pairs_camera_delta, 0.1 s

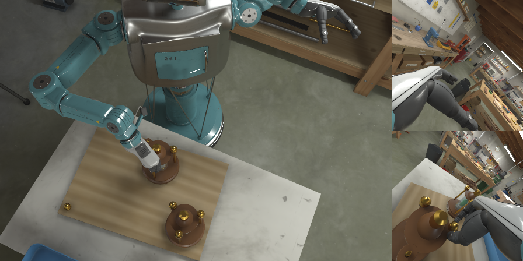R -147 114 1343, -1 41 91, 65 69 -30, 16, tips 15 25 125, 15 67 125, 6 44 63. L 405 -265 1153, 37 90 -24, -89 27 -38, 96, tips 15 12 123, 21 -106 124, 4 -106 125. Camera 1437, 0 -42 -91

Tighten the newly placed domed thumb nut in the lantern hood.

R: position x=+1 y=+0 z=+0 rotation rx=+0.1 ry=-9.7 rz=-22.3 grip=+2 thumb thumb_x=+0 thumb_y=-2 thumb_z=+0 index index_x=+0 index_y=+1 index_z=+0 middle middle_x=+0 middle_y=+0 middle_z=+4 | L: position x=+0 y=+0 z=+0 rotation rx=+0.0 ry=-0.1 rz=-0.1
